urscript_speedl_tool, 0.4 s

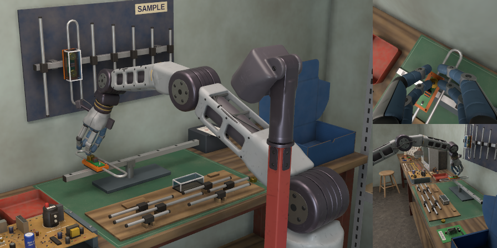R -325 666 1806, -39 91 15, 34 0 94, 11, tips 18 -13 147, 18 13 147, -18 13 147, -18 -13 147. Base. Camera 806, 0 31 95, 100 0 0

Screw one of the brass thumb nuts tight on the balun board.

speedl(in_tool([-0.018, -0.005, 0.049, 0.15, -0.01, -0.31]), a=5)
rq_move(234)
set_thumb([0.000, 0.000, 0.000])
set_index([0.000, 0.000, 0.000])
set_middle([0.000, 0.000, 0.000])
set_ring([0.000, 0.000, 0.000])
set_base([0.000, 0.000, 0.000])
